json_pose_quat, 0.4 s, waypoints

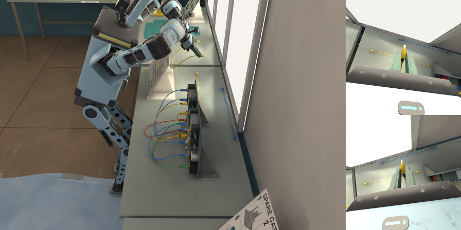R 519 -104 389, 65 -3 -76, -6 -100 -1, 12. L 511 110 381, 65 3 -76, 5 -100 0, 12. Base. Camera 335 -1764 1218, 2 80 -61, 100 -1 1
{"right": {"position": [0.519, -0.104, 0.389], "rotation": [0.006, 0.938, -0.029, 0.344], "gripper": 0.012}, "left": {"position": [0.511, 0.110, 0.381], "rotation": [0.008, -0.938, -0.022, -0.345], "gripper": 0.012}, "base": [0.000, 0.000, 0.000]}

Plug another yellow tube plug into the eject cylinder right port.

{"right": {"position": [0.519, -0.103, 0.393], "rotation": [-0.002, 0.938, -0.007, 0.346], "gripper": 0.000}, "left": {"position": [0.511, 0.102, 0.389], "rotation": [0.001, -0.939, 0.000, -0.344], "gripper": 0.000}}
